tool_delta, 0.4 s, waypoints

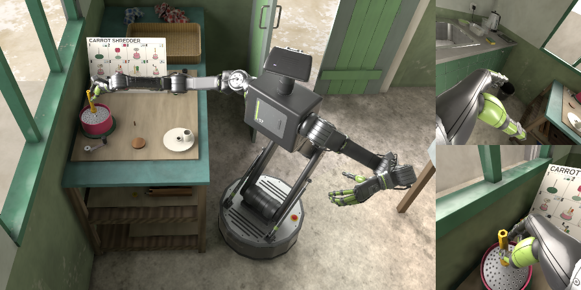R -568 1363 1428, -56 80 -22, -40 -2 92, 4, tips 17 34 124, 17 60 126, 7 45 63, -10 43 56, -22 42 51. L 476 1198 831, -71 50 50, 57 -1 82, 96, tips 15 12 123, 21 -106 124, 4 -106 125, -13 -107 122, -28 -104 102. Base. Camera 1575, 2 77 64, 100 -3 0

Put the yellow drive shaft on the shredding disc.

R498500503500500500497t501515495i501485494m500500500r500500500l500500500 L500500500501500501500 B500501500
